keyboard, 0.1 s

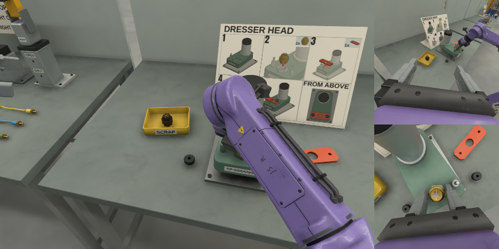R 110 433 394, 26 90 34, 80 0 -59, 46. L -377 220 421, 85 38 35, 36 5 -93, 94. Base. Camera 1391, -5 67 74, 100 7 0

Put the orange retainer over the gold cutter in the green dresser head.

R> r3 z6
